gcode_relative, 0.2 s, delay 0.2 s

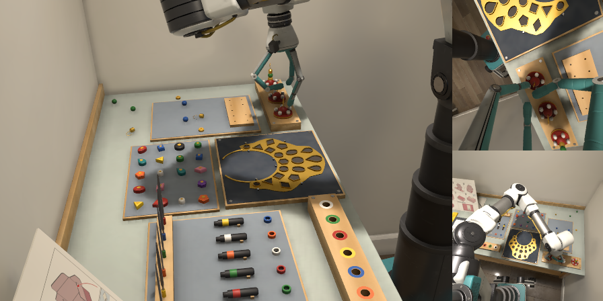R -333 -260 60, 16 8 -98, -88 -43 -18, 9, tips 0 -1 200, 13 8 146, -14 8 146. Base. Camera 787 -716 658, -83 21 -53, 27 96 -4

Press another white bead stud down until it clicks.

G91 G1 X0.3 Y-0.1 Z-3.8 A0.0 B0.0 C0.0 S8.6
